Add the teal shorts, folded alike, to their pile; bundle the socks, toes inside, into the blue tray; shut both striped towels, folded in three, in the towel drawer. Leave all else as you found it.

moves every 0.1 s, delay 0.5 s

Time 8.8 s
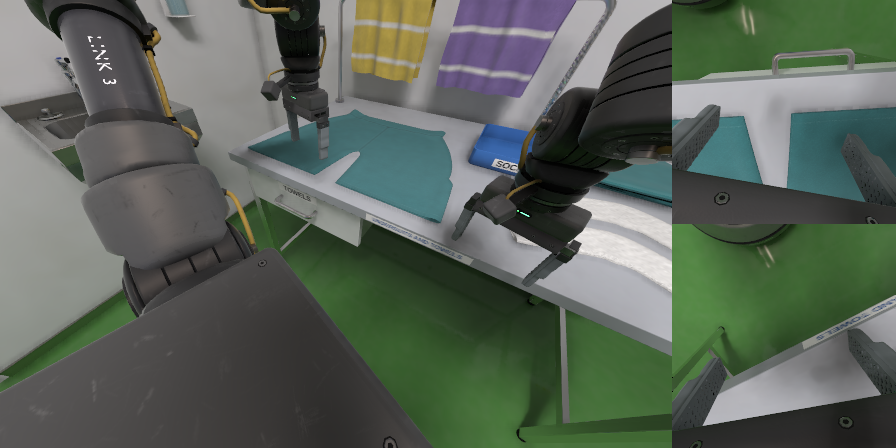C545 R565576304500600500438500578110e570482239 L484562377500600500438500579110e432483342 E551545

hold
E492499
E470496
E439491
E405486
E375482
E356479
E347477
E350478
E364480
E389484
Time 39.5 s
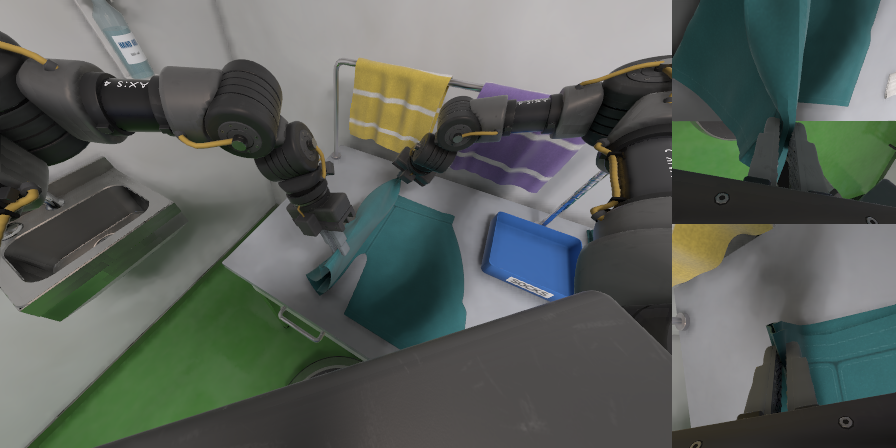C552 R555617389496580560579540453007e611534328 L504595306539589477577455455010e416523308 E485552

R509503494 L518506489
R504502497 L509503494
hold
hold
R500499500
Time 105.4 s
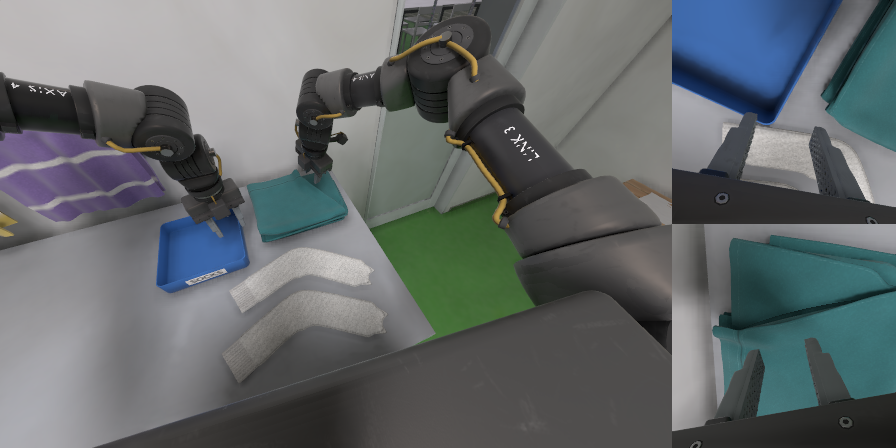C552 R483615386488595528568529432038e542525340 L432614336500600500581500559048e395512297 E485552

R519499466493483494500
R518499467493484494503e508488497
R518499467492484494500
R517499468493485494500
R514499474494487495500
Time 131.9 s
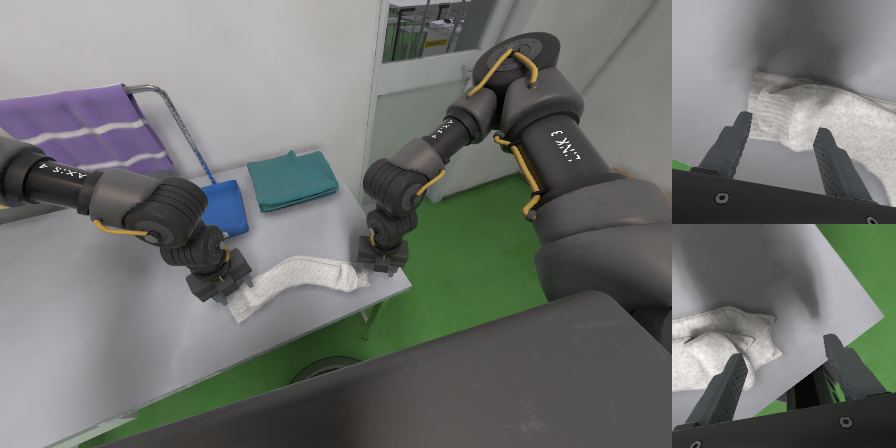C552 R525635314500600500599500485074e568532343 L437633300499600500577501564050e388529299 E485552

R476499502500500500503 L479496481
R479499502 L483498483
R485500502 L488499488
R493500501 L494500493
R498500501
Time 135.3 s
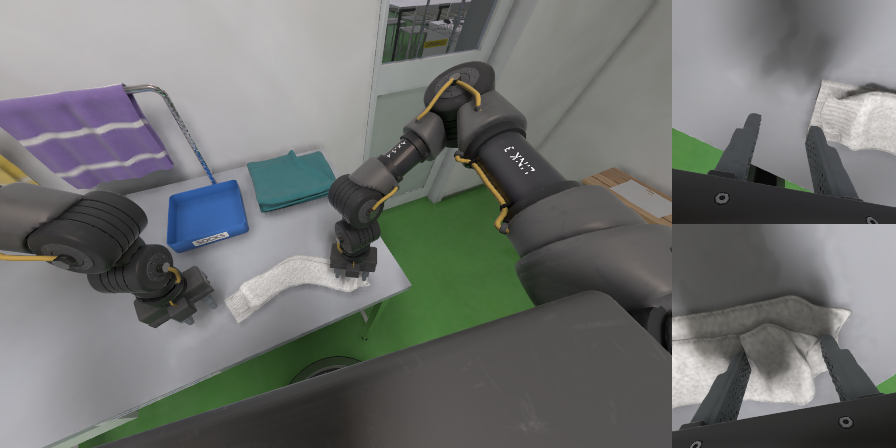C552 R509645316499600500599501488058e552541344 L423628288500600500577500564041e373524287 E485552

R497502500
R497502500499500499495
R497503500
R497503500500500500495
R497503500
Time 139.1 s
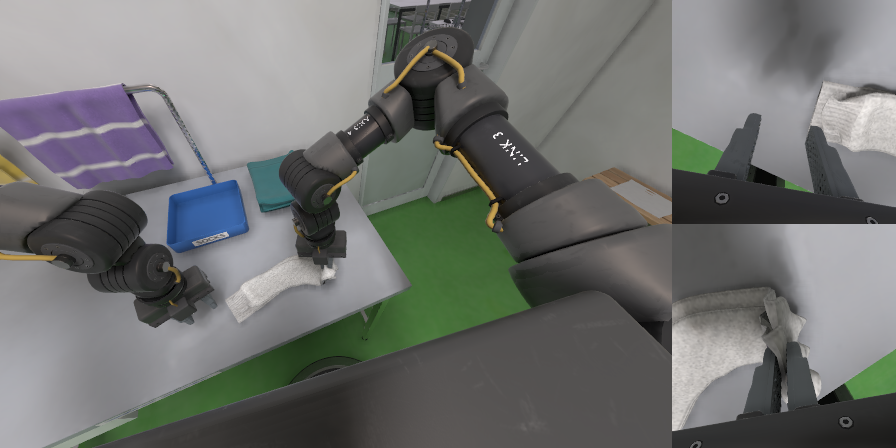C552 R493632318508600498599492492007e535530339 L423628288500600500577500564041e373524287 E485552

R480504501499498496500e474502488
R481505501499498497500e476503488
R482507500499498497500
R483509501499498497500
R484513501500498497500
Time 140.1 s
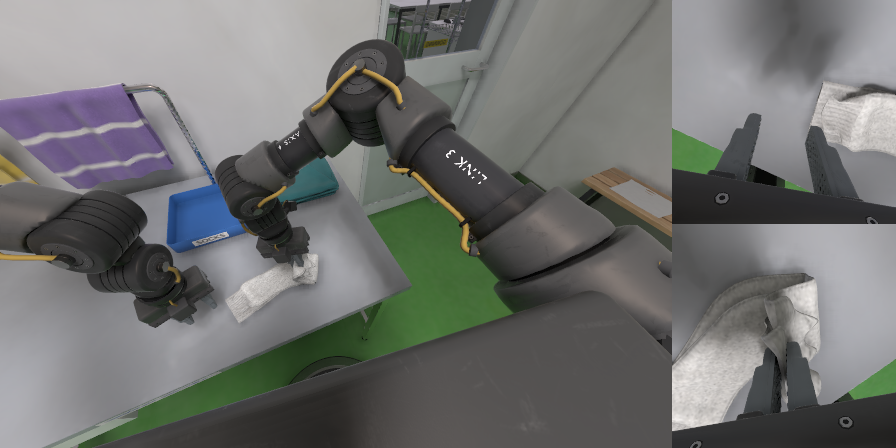C552 R473634319521598496598479501007e509532328 L423628288500600500577500564041e373524287 E485552

R499506500
R500502500
hold
hold
R501500501
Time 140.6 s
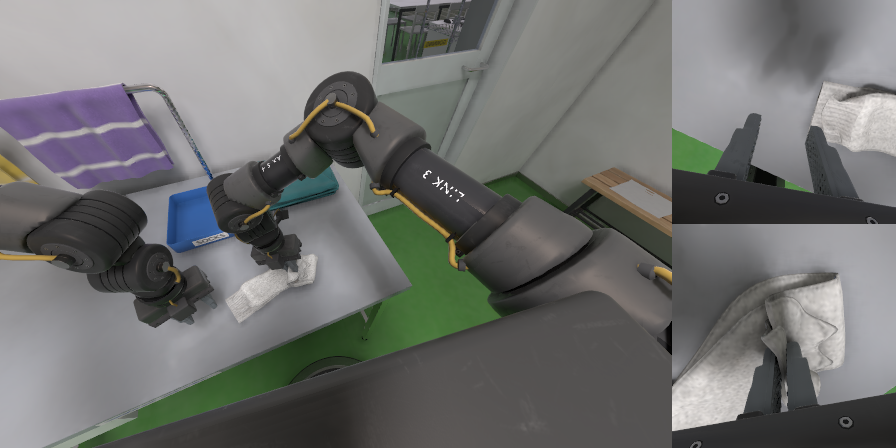C552 R469642319524597496597476503007e503539325 L423628288500600500577500564041e373524287 E485552

L500500499 B500500502
R502500501500501500500 L499500498 B500500505
R503500500 L498500497500499500500 B500500508
R504500501 L497500496 B500500511
R505500501500501500500 L497500496500498500500 B500500513
R506500502500502500500 L497499496 B500500516
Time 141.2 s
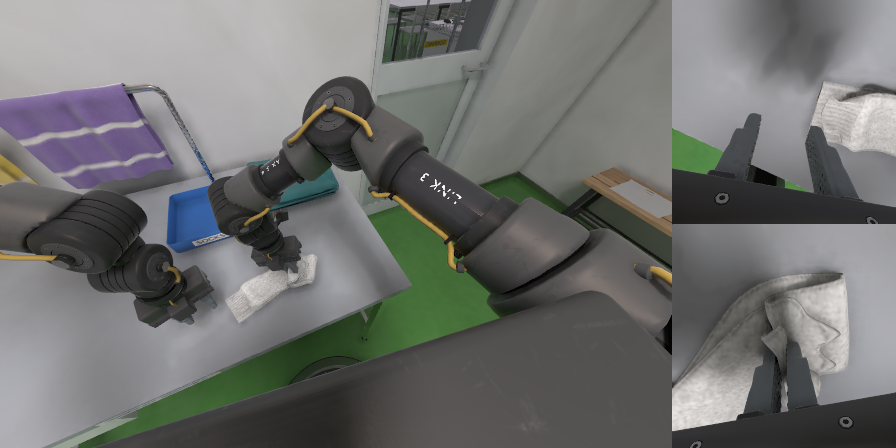C552 R469642319524597496597476503007e503540325 L423628288500600500577500564041e373524287 E485552

R509500502500503500500 L497499497 B500500517
R511501503500503500500 L497500497500499500500 B500500519
R513500504500503500500 L498500497 B500500521
R513500504499503500500 L498500498500499500500 B500500522
R515500504499504500500 L498500498 B500500523
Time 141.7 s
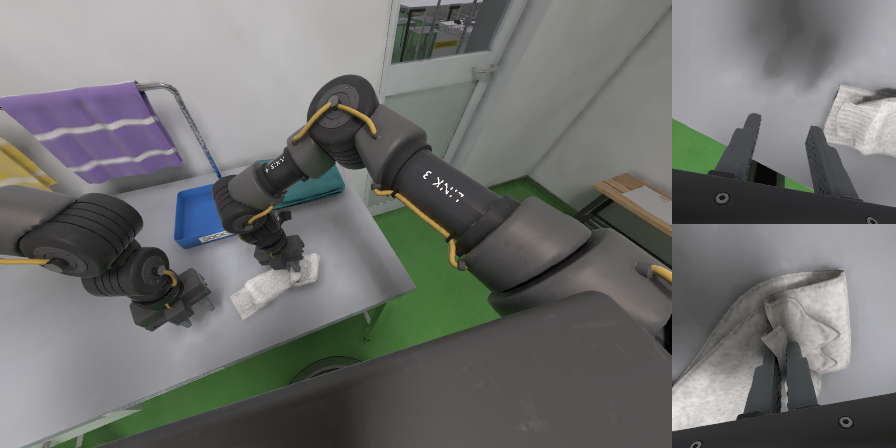C552 R472642320524597496597476500007e506539327 L422628286500600500576500565041e372524286 E485552

R516501503500505500500 L499500498500499500500 B500500524
R518500503500505500500 L499500498 B500500525
R518500503500505500500 B500500524
R519500503500505500500 B500500524
R519500503500505500500 B500500524
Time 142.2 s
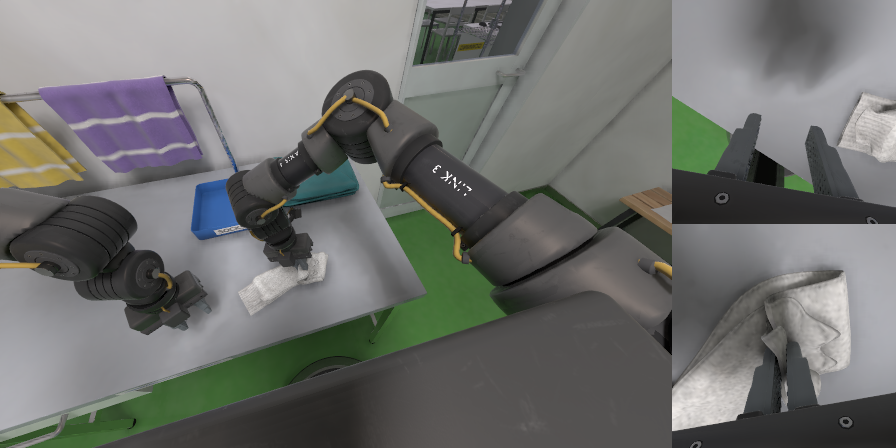C552 R477642321523597494597476496007e511539330 L421628285500600500575500566041e371524286 E485552

R518500503500505500500 B500500523
R518500502500505500500 L501500501 B500500521
R518500502500504500500e515497506 L502500502 B500500520
R518500502500504500500 B500500519
R516500501500504500500 L502499502500501500500 B500500517
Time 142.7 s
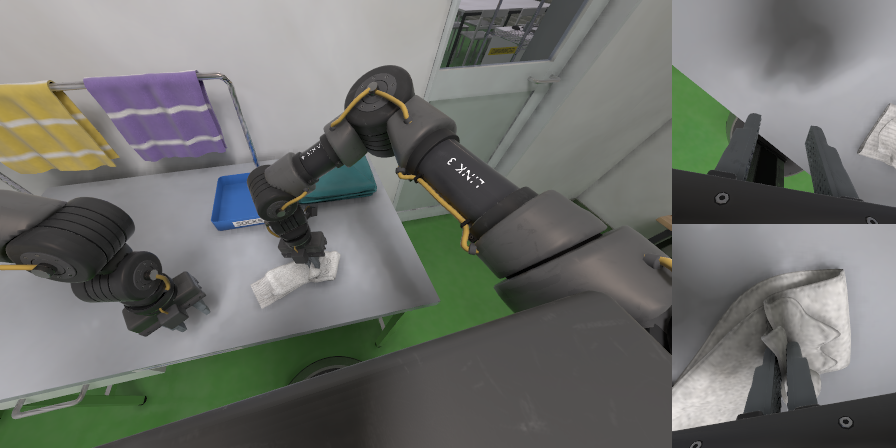C552 R487643323523597492596476486007e520539335 L420628284500600500574500567041e370525284 E485552

R515500501499504500500 L502500502 B500500515
R514500501499504499500 L503500503500501500500 B500500512
R513500501500503499500 L503500503500501500500 B500500510
R511501500500503500500 L503500503 B500500508
R508500500 L503500503500502500500 B500500505
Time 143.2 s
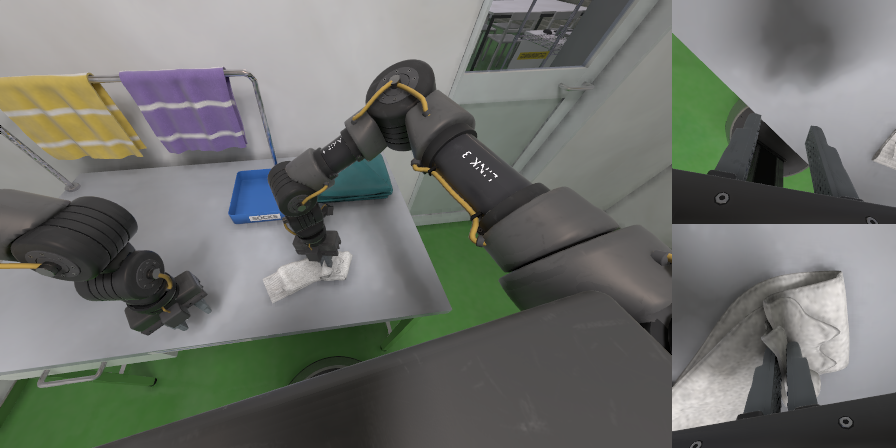C552 R494643324522597491595477480007e528539338 L421628285500600500574500567041e371525285 E485552

R507500500500502500500 L503500503
R506500500 L503499504
R505500500500501500500 L503500503500501501500
R503500500 L502500502
hold
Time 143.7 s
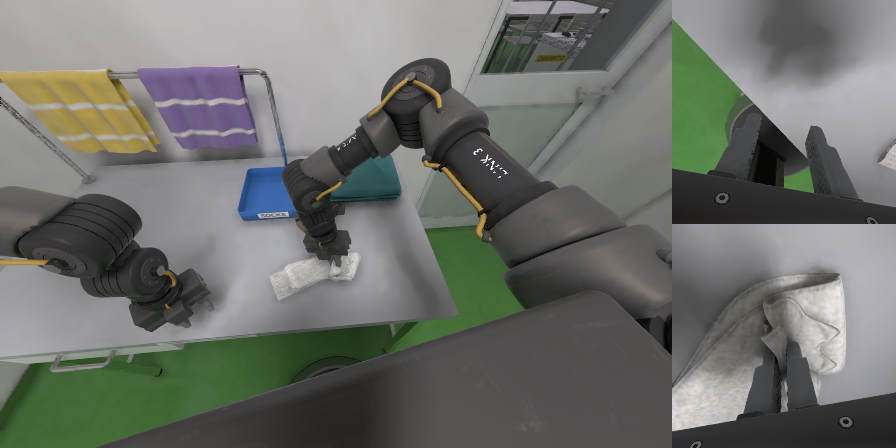C552 R501643324521597489594476474007e534539340 L422628286500600500576500565041e372525286 E485552

hold
hold
R502495500501497495500
R503491500501495490500
R504490500501494487500
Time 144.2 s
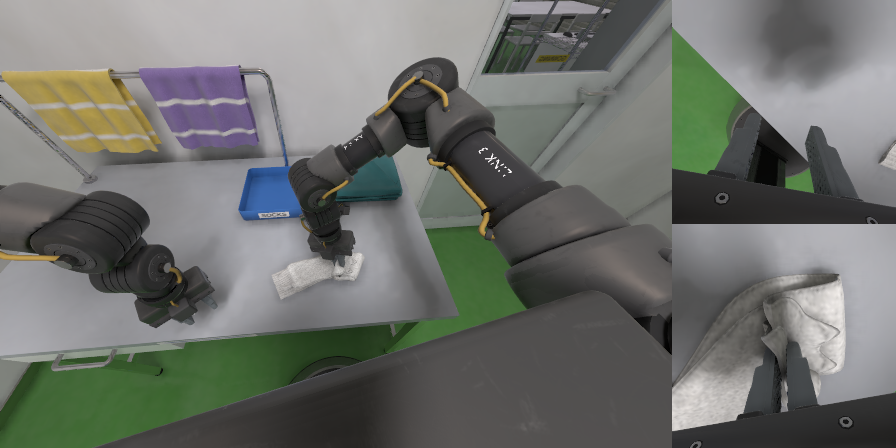C552 R502643324521597489593476473007e536539341 L423628288499600500577501564041e373525287 E485552

R504492500501494486500
R504495500501494486500
R505497500500494486500e464497483
R506500500498495486500e465498482
R506502501497496486500e466503481
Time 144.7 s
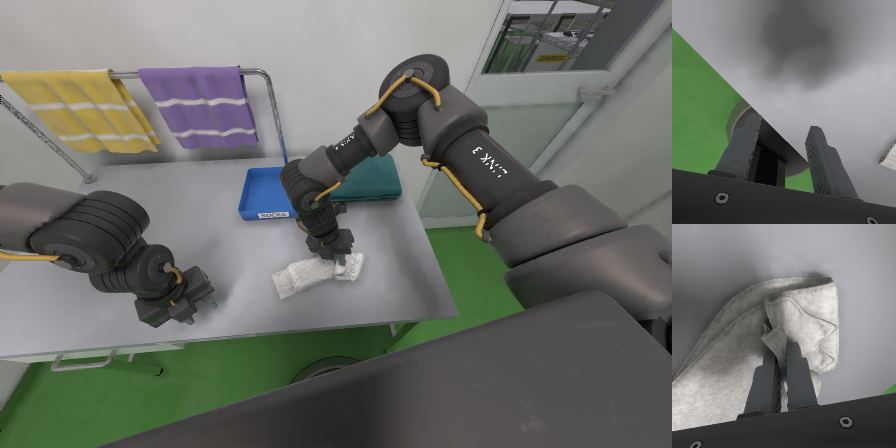C552 R503641324529595490592469477007e532538339 L423628287499600500577501564041e373525287 E485552

R505506501497497486500
R505507501497498486500
R504505500
R502502500500499496500
hold
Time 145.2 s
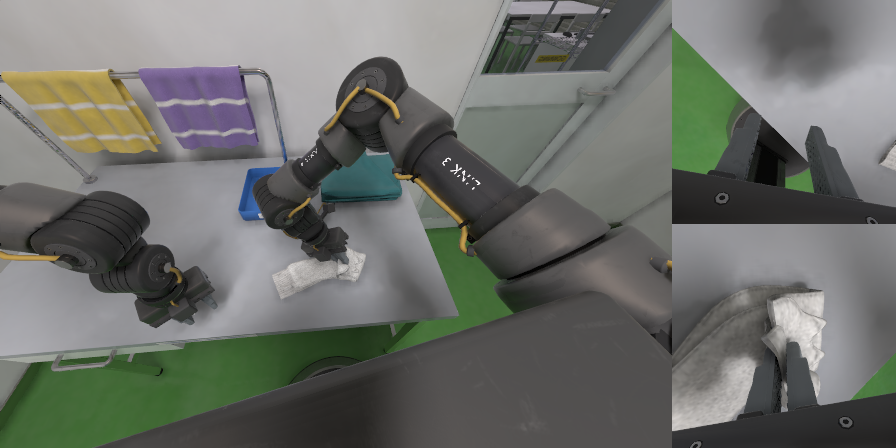C552 R506639324551585493584448485007e515536333 L423628288499600500577501564041e373525287 E485552

hold
hold
hold
hold
hold
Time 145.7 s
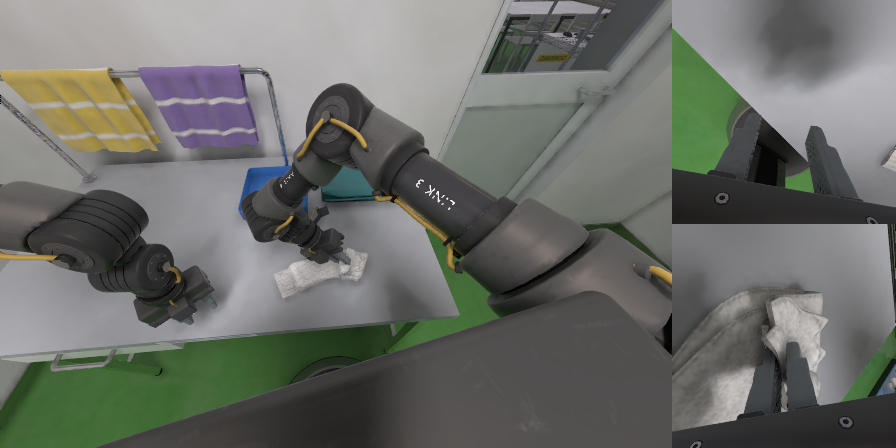C552 R507641324564576492576436489007e504542326 L423628287499600500577501564041e373524287 E485552

R500499500499500500517
R499498500
hold
hold
hold
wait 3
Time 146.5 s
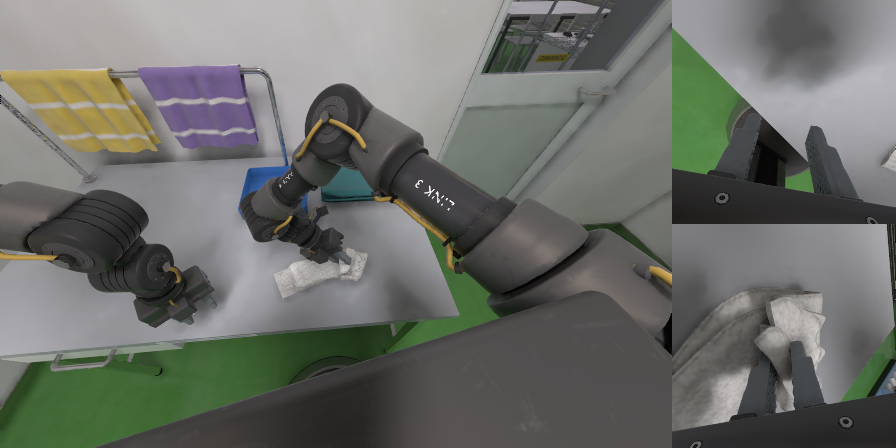C552 R507640324564576492576436490021e504541326 L423628287499600500577501564041e373524287 E485552

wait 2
R495495500
R490489501501500501503
R485484502501500502500
R483482502500499504505
R483483500499497509500
R485484500499495514500
R487486499499494517500
R487487497499494518504
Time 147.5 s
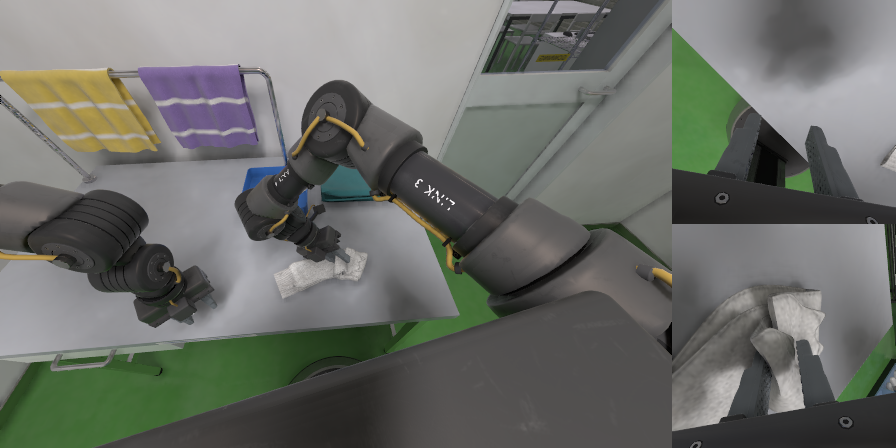C552 R504637325563577492576436489027e503539325 L423628287499600500577501564041e373524287 E485552

R486490496499494518500
R484492495498494517500
R482495495498493516500
R481498494499491516504
R478500493500489515500e511494504
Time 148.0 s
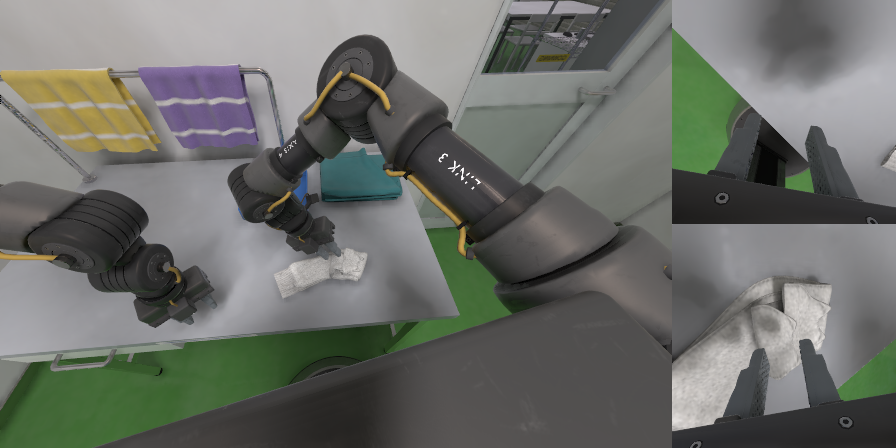C552 R496629325545589496589455497033e512527329 L423628287499600500577501564041e373524287 E485552

R475501491500488514500
R471501489500487513500
R469502487500487513500
R467503486500487513500
R466504485500488513503
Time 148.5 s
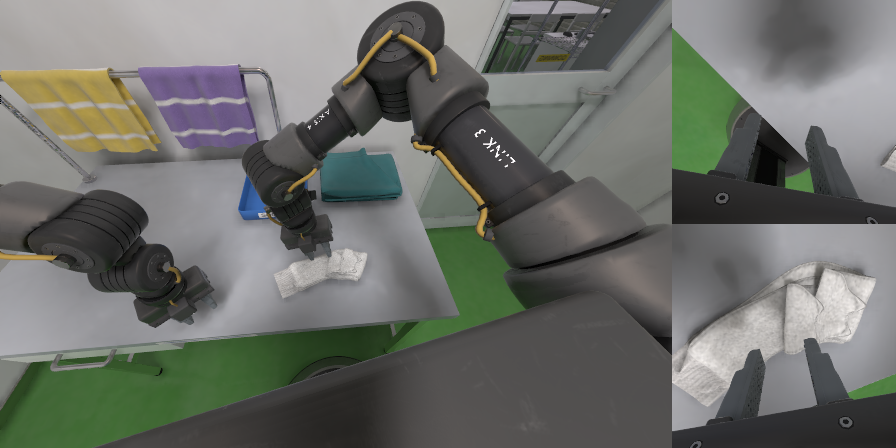C552 R489627322522598498597478508037e522523333 L423628287499600500577501564041e373524287 E485552

R471505487500490510500
R478504490500493508500
R488502495
R496500498500499502500
R500500500
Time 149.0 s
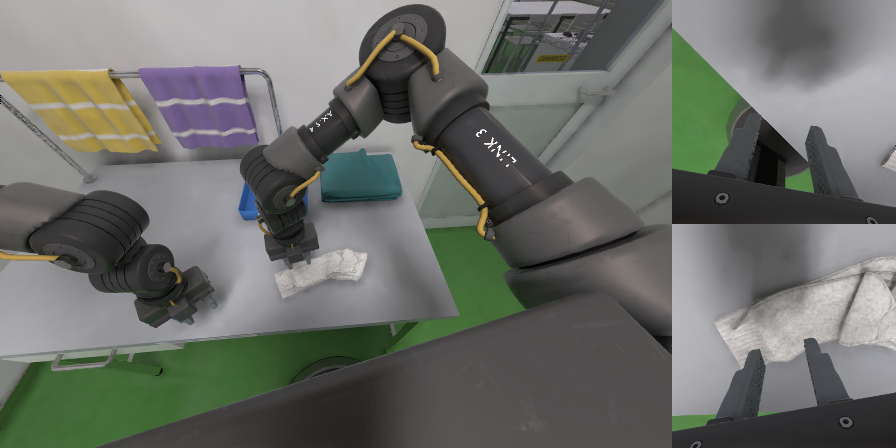C552 R472629316498600501595501531037e521525333 L423628287499600500577501564041e373524287 E485552

hold
hold
hold
hold
R499504499500499499500
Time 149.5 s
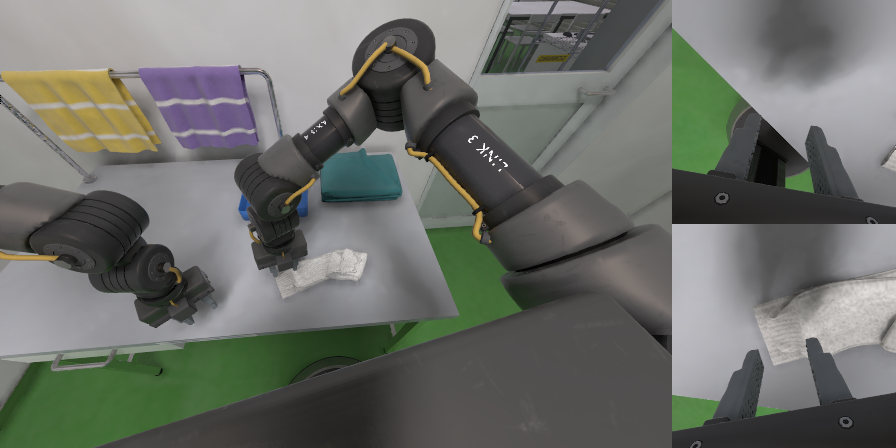C552 R466630314491600501592508537040e520527333 L423628287499600500577501564041e373524287 E485552

R498508498500498498497
R496513497500498497500
R496516497500498496500e482509492
R497518497500498495500
R498519498499497495500
R499519499
R500518500500499498500
R501515500
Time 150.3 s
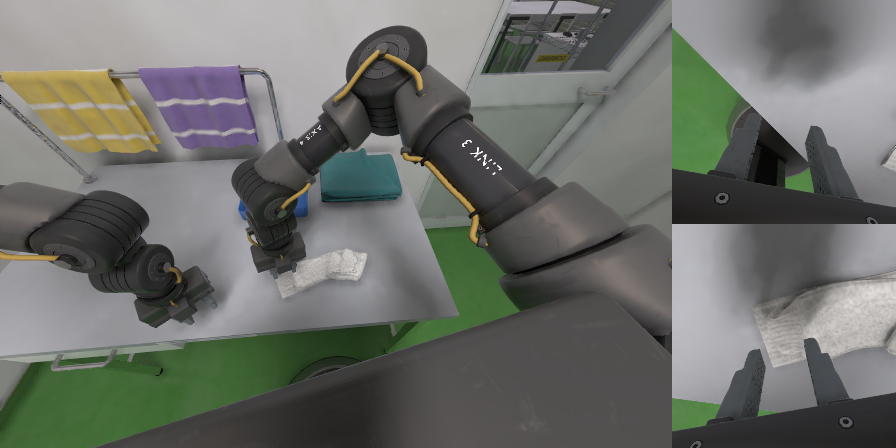C552 R465633313494600501592505539037e516530332 L423628287499600500577501564041e373524287 E485552

R501511500e499513501
R500505500e503509503
hold
hold
hold
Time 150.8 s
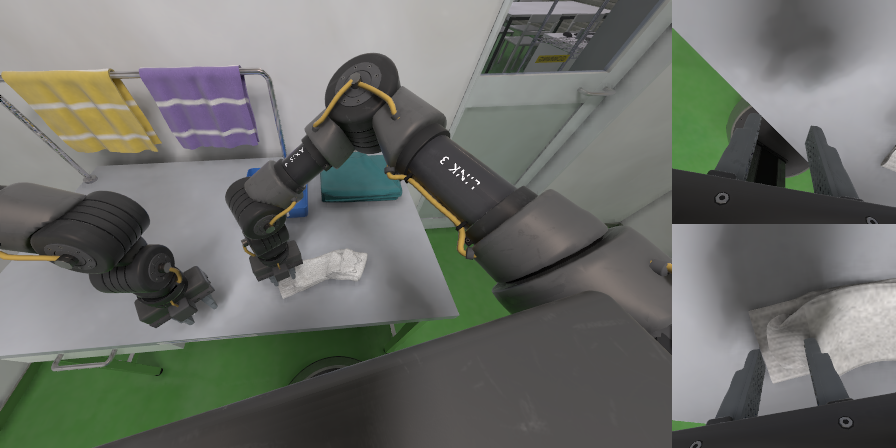C552 R464643312500600500591500542037e510537329 L423628287499600500577501564041e373525287 E485552

hold
R500501500
R500502500
hold
R500502500
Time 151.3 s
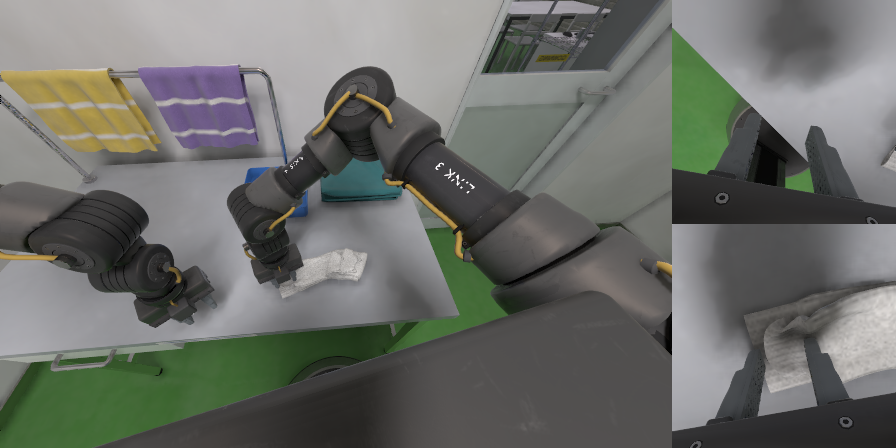C552 R464644313500600500591500542037e511538330 L423628288499600500577501564041e373524287 E485552

R500503500
hold
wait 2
R501502500500500501495
hold
R502503501499500500491
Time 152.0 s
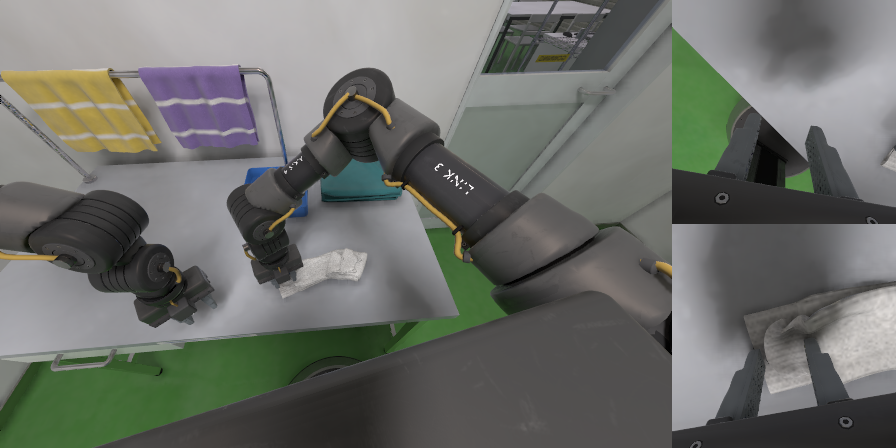C552 R464645313500600500591500542037e510539330 L423628288499600500577501564041e373524287 E485552

R502503501
R503503501499500500495
R503503501
R503502501500500501497
R503503501
R503503501500500501495
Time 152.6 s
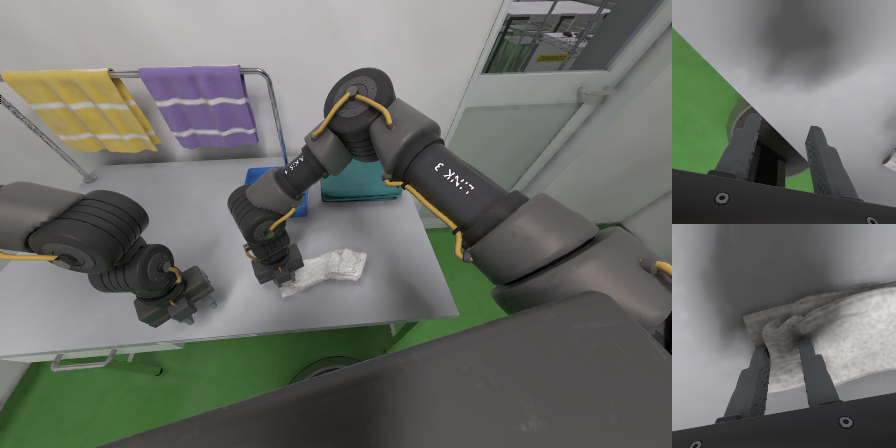C552 R465645313501600500591499542028e511539330 L423628288499600500577501564041e373524287 E485552

R503503502
R503503502499500500493
R505503502499500500493
R504503502499500500495
R503503501500500500500
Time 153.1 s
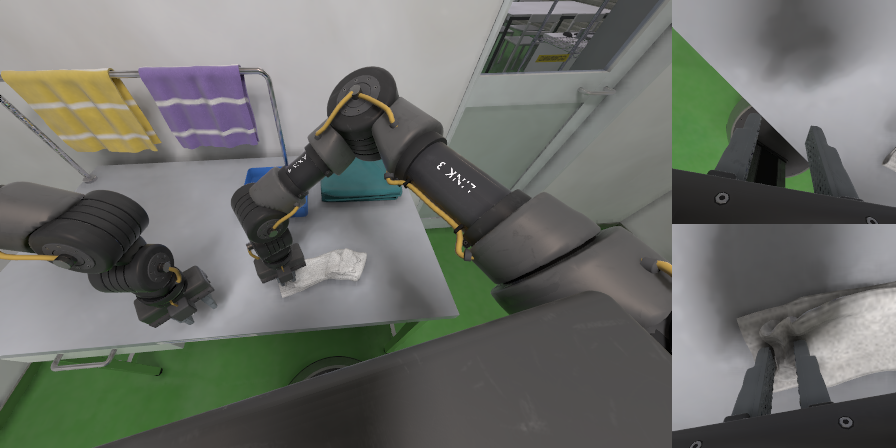C552 R466645313500600501591500542015e512539331 L423628288499600500577501564041e373524287 E485552

R502503501
hold
hold
hold
R501495500
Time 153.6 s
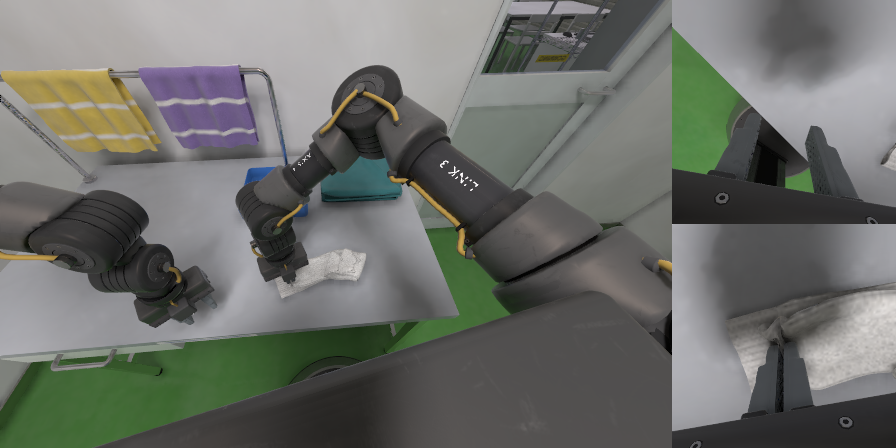C552 R468645314500600500591500542003e514539332 L423628288499600500577501564041e373524287 E485552

R502490501499501501500
R504483501499502503500
R507478501500502504500
R511475502500503505500
R514475503500504506500
R517478503499504507500
R518481504499504508500
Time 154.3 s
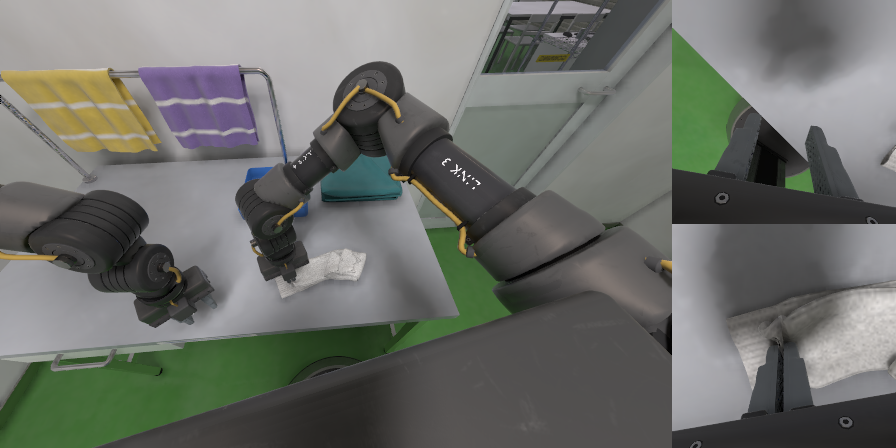C552 R468642314499600500591501541003e516536333 L423628287499600500577501564041e373524287 E485552

R520483504499505509500
R521484505499506510500
R522487505498506510500e548495510
R523489505498506510500
R524493505498506511500
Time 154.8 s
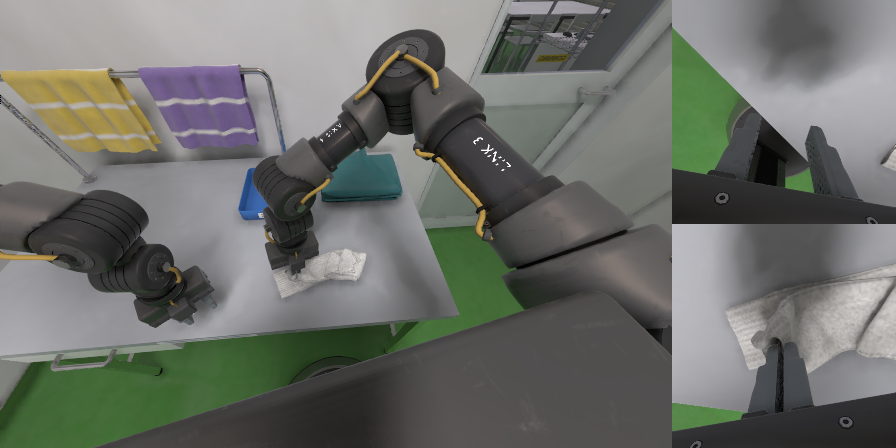C552 R474631315489599500593510536003e531528338 L423628288499600500577500564041e373524287 E485552

R525496505498506511500
R525499505498506511500
R526499505498506511500
R526499505497506512500
R525499505497506512500
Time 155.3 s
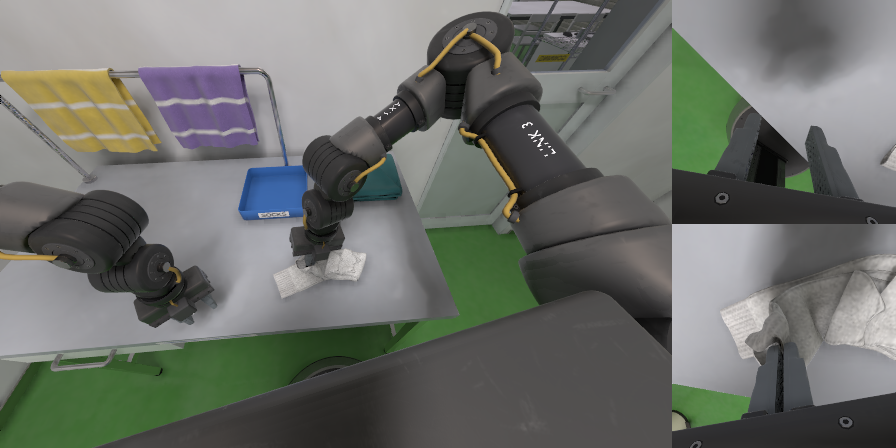C552 R484625317475597500593524528003e549526341 L423628287499600500577501564041e373524287 E485552

R525500506497506512500
R524502505497505511500
R523506505496505511500e558524478
R523510504496505510500
R522513505497505510500
